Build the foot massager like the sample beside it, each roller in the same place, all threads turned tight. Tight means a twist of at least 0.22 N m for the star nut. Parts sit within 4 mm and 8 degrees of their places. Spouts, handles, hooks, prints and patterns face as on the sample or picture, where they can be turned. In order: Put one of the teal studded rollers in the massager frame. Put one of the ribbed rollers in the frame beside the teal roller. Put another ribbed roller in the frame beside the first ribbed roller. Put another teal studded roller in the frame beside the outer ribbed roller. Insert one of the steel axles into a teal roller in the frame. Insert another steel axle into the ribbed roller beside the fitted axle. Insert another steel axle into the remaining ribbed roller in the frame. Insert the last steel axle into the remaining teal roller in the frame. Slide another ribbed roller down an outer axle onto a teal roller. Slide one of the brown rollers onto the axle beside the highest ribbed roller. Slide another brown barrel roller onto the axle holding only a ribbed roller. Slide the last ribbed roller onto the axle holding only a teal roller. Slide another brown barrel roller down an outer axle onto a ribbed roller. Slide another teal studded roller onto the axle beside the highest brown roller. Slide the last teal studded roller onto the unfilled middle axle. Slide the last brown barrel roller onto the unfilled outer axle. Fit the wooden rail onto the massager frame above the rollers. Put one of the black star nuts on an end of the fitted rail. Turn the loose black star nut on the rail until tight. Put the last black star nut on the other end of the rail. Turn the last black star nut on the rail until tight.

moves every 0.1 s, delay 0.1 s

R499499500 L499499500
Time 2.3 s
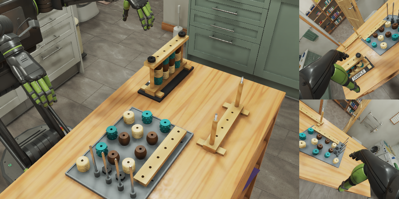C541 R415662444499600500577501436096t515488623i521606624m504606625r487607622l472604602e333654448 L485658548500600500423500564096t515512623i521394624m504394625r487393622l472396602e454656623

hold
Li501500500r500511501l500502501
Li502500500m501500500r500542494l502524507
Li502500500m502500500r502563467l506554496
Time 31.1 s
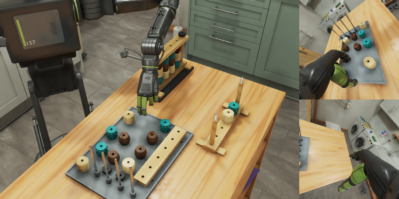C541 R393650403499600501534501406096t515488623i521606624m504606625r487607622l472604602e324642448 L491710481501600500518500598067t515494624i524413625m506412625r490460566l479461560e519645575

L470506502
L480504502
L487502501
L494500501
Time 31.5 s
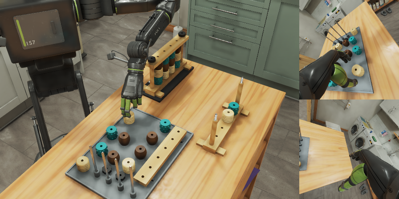C541 R393650402499600501534501406096t515488623i521606624m504606625r487607622l472604602e324642448 L478713481500600499522501597067t515494624i524413625m506412625r490460566l479461560e519644569

hold
hold
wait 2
L500499501
hold
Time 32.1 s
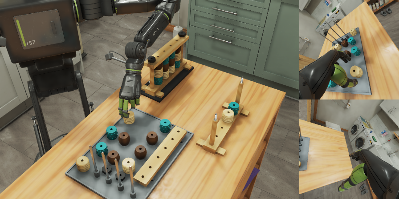C541 R393650403499600501534501406096t515488623i521606624m504606625r487607622l472604602e324642448 L477713481500600499522501597067t515494624i524413625m506412625r490460566l479461560e519644569

hold
hold
L499502500t500495500i500505500m500505500
L499506500501501500500
L499512500i500505500m500505500
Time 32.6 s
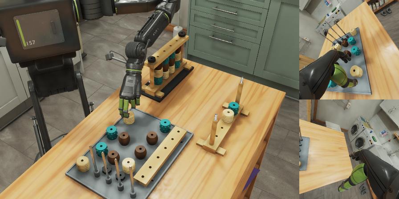C541 R393650403499600501534501406096t515488623i521606624m504606625r487607622l472604602e324642448 L477714481500600499522501597062t515492625i524415625m506415625r490460566l479461560e519645569

L499517500t500496500i500505500m500505500
L499519501t500496500i500505500m500505500
L499518501t500496500i500505500m500505500
L499513501t500496500i500505500m500505500
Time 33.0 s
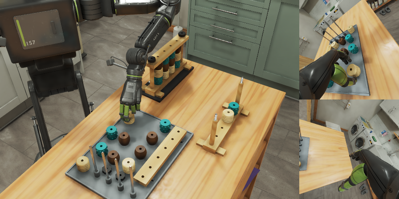C541 R393650402499600501534501406096t515488623i521606624m504606625r487607622l472604602e324642448 L478720481500600500523500597052t515487625i524421625m506420625r490460566l479461560e520646567

L499508501t500496500i500505500m500505500
Lt500496500i500505500m500505500
Lt500496500i500505500m500505500
L499499500t500496500i500505500m500505500
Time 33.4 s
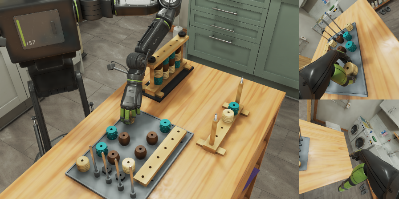C541 R393650403499600501534501406096t515488623i521606624m504606625r487607622l472604602e324642448 L478725481500600500523500597040t515482625i524428625m506427625r490460566l479461560e520647565

Lt500499500i500505500m500505500
Lt500497500i499501500m500501500
Lt500491498i499503499m500502499r500500498l500499499
L499498501500499500500t501485497i499504498m500503498r500500497l501500497
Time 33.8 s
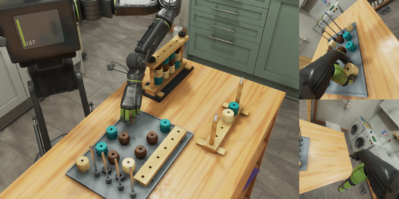C541 R393650403499600501534501406096t515488623i521606624m504606625r487607622l472604602e324642448 L478725481500600500523500597037t515482625i524430626m506430626r490460566l479461560e520647565

L499495501i499506498m500505498l501500497
L500491501500500500500t501487498i499508499m500507498r500500497l501500497
L502484500r500500497l500500497
L505478500r500500497
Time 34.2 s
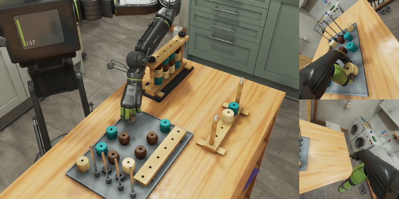C541 R393650402499600501534501406096t515488623i521606624m504606625r487607622l472604602e324642448 L478722481500600500522500597035t515480624i524430625m506430625r490460562l479461556e520647566

L515475498500499500500r500500497l500500498
L526477496500497500500
L537480493500493500500r500499497l500499498
L545484492500491499500
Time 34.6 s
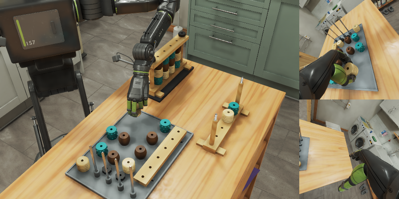C541 R393650403499600501534501406096t515488623i521606624m504606625r487607622l472604602e324642448 L489712479500600500517500598035t515480624i524430626m506430625r491460558l479461553e519645572

L549488492500489500500
L549490492500488500500r499499499l500499499e499496503
L549492492500488499500e499494498
L549494492500488499500
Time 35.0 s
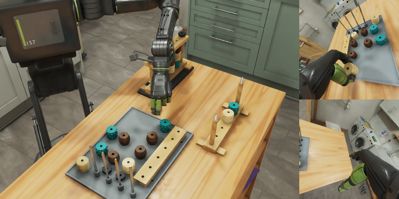C541 R393650403499600501535501406096t515488623i521606624m504606625r487607622l472604602e324642448 L507708476500600500503500600035t515480624i524430626m506430625r490459557l479459552e519644574

L549496492500488500500r500498499l500499499
L549496491500488500500
L550497491500488499500
L550498492500488499500
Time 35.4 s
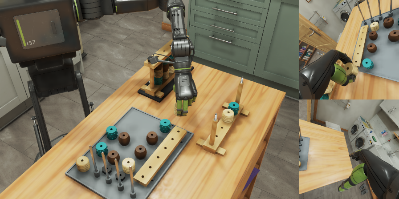C541 R393650403499600501534501406096t515488623i521606624m504606625r487607622l472604602e323642448 L529707473499600500485500599035t515480624i524430626m506430625r490457556l478458551e519643571

L549499492500488499500
L549500492500488499500
L546500492499490499500e499497475
L542501493499492499500
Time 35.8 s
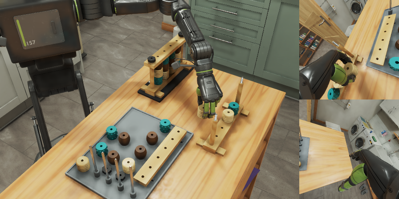C541 R393650403499600500534501406096t515488623i521606624m504606625r487607622l472604602e323642448 L553708469499600500467500594035t515480624i524430626m506430625r490457556l478458551e519642561

L535500494500495499500
L527501496
L518500497500499499500
L510499499
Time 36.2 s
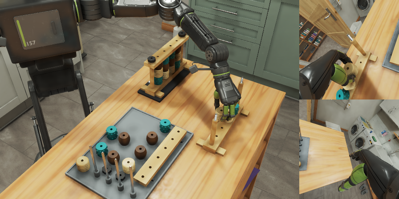C541 R393650402499600501534501406096t515488623i521606624m504606625r487607622l472604602e323642448 L566709467499600500463500593035t515480624i524430626m506430625r490457556l478458551e519644553

L504498500
hold
hold
hold
hold
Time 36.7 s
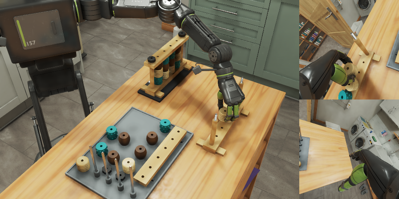C541 R393650403499600501534501406096t515488623i521606624m504606625r487607622l472604602e323642448 L568709467500600500462500593035t515480624i524430626m506430625r490457556l478458551e519644551

hold
L497498501
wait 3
L499501501
L499506501500500501500
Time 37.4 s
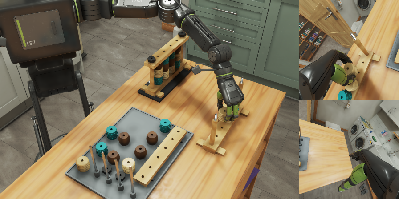C541 R393650403499600501534501406096t515488623i521606624m504606625r487607622l472604602e323642448 L567709467500600500462500593035t515480624i524430626m506430625r490457556l478458551e519644551

L498513501501500501500
L498518501501500501500
L499518501
L499516501
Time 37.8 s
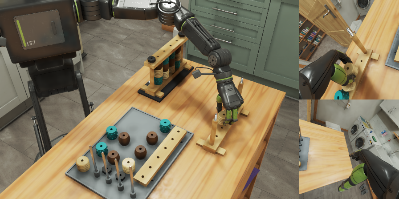C541 R393650402499600501534501406096t515488623i521606624m504606625r487607622l472604602e323642448 L568716467498600501462498593035t515480624i524430626m506430625r490457556l478458551e518648549

L498511501
L498506500
L498502500
hold
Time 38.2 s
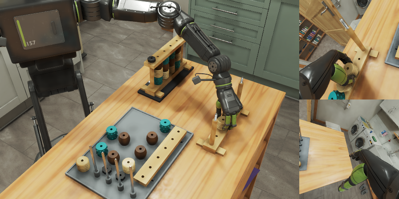C541 R393650403499600501534501406096t515488623i521606624m504606625r487607622l472604602e323642448 L568720467498600501462498593035t515480624i524430626m506430625r490457556l478458551e518650548

hold
L499498502500499500500t501490499i500505499m500504499
Lt500496500i500502500m500501500
Lt500501500i500499500m500499500
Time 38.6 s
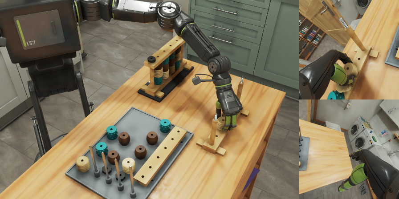C541 R393650403499600501534501406096t515488623i521606624m504606625r487607622l472604602e323642448 L568721467498600501462499592035t515481625i524430626m506430625r490457556l478458551e518650548

L498497500t500503500i499497500m500497500
L498493500t500505500i500495500m500495500
L498489501t500515499i500482499m500483499r500502504l500502504
L498481502t500511500i500485500m500485500r500501503l500501503
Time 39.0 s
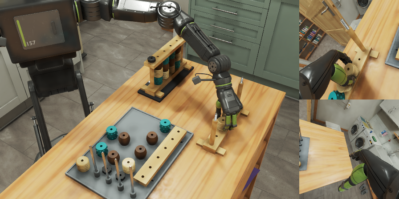C541 R393650402499600501534501406096t515488623i521606624m504606625r487607622l472604602e323642448 L568719467498600501462499592051t515488625i524422626m506422625r490458557l478459551e518649548

Re502501500 L496474502t500506500m500490500r500502507l501502506e501487503
L488471502500501500500i500498500r500500504l501500503
L477473505500502500500r500500504l500500503
L464478507500503500500r500500502l500500502
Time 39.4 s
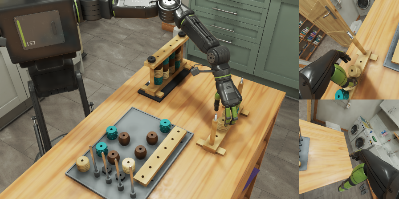C541 R393650402499600501534501406096t515488623i521606624m504606625r487607622l472604602e323642448 L564710467498600501462499593066t515494625i524412626m506413625r490459563l479460556e519644551

L453483508500504500500r500500502
L446488506500506500500
L444492505500508500500r500501501l500500501
L443496503500508500500r500501501e500499512
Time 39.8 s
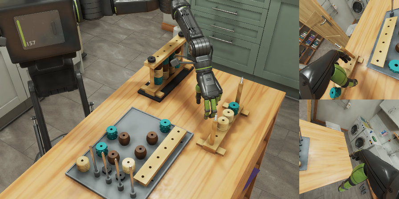C541 R393650403499600501534501406096t515488623i521606624m504606625r487607622l472604602e324642448 L545703470499600501469499595066t515494625i524413626m506413625r490459565l478460558e519641564

L443499502500508500500r500501501e500499507
L443501501500508500500e500499503
L443503501499508501500e500500500
L444503499499508501500e500499494
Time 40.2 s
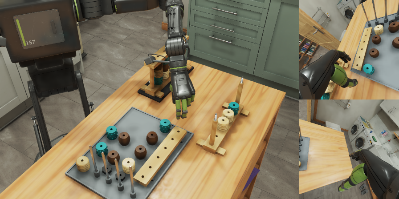C541 R393650402499600501535501406096t515488623i521606624m504606625r487607622l472604602e323642448 L518704470500600500482500598066t515494625i524413626m506413625r490460566l478460559e519641568

L444504497500508500500e500495486
L444505496500508500500
L444505495499508500500
L445507494500508500500
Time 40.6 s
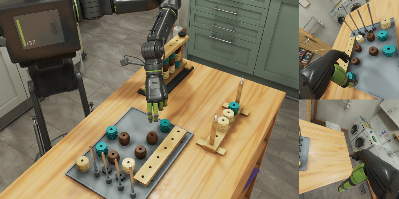C541 R393650403499600501534501406096t515488623i521606624m504606625r487607622l472604602e324642448 L498706468500600500492500600066t515494625i524413626m506413625r490460566l478460559e519640564

L445508493500508500500
L447508492499507500500
L451508492499505501500e493497463
L459507492500503501500e492498465
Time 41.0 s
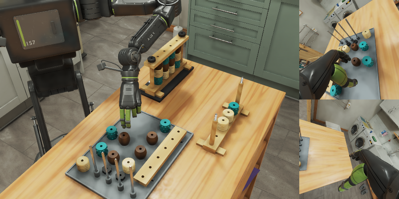C541 R393650402499600501534501406096t515488623i521606624m504606625r487607622l472604602e324642448 L475710464500600499503501600066t515494625i524413626m506413625r490460566l478460559e518640551

L467505493
L477504496
L487502498
L494501500
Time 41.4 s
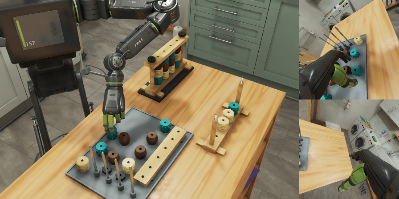C541 R392650402499600501534501406096t515488623i521606624m504606625r487607622l472604602e324642448 L462713461500600499504501600066t515494625i524413626m506413625r490460566l478460559e515640538

L498499500
hold
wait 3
L500499501
L501500501
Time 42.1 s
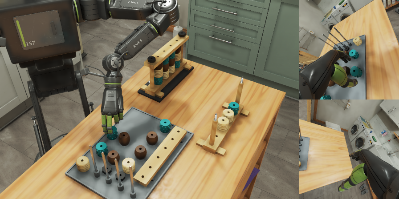C541 R392650402499600501534501406096t515488623i521606624m504606625r487607622l472604602e324642448 L462713461500600499504501600066t515494625i524413626m506413625r490460566l478460559e515640537

hold
hold
hold
L499501501t500496500i500504500m500505500
L499505501500501499500
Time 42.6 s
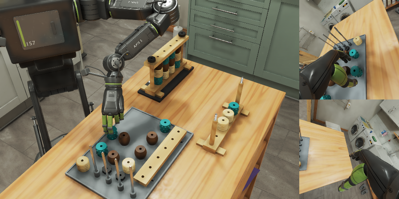C541 R392650402499600501534501406096t515488623i521606624m504606625r487607622l472604602e324642448 L462713461500600499504501600065t515493625i524413626m506414625r490460566l478460559e515640537

L499512501t500496500i500504500m500505500
L499517501t500496500i500504500m500505500
L499519501i500504500m500505500
L500518501t500496500i500505500m500505500
